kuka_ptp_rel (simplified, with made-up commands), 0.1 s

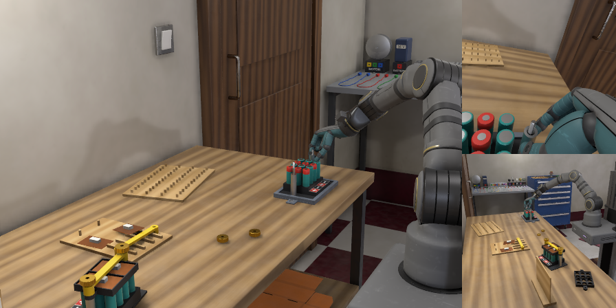R joints 74 41 27 81 36 41 -40, 478 -355 73, 27 43 -86, 87 -49 2, 3, tips 14 28 104, 14 49 105, 6 38 53. Torso joints 461. Base. Camera -137 1048 573, 51 -81 -30, -85 -53 -3

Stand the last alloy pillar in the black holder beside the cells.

PTP_REL {A1 0.06, A2 0.32, A3 0.05, A4 0.10, A5 0.10, A6 -0.28, A7 -0.36}
GRIP(0.0)
